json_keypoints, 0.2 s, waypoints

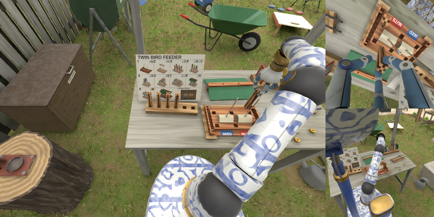R 536 -351 1025, -1 -2 -100, -1 100 -2, 26, tips 0 -28 147, 16 7 147, -16 6 147. Base. Head 0 54. Camera 13 151 1593, 59 0 -81, 0 -100 0
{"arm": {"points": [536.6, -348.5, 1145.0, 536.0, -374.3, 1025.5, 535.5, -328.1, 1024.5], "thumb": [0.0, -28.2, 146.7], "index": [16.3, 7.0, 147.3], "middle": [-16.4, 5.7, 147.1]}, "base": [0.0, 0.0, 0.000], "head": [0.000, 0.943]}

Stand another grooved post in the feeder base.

{"arm": {"points": [533.6, -383.6, 1132.7, 533.1, -402.9, 1013.2, 532.6, -371.9, 1012.2], "index": [7.5, 6.5, 144.1], "middle": [-6.9, 4.0, 143.5]}, "base": [-0.1, 0.1, 0.000], "head": [0.002, 0.943]}
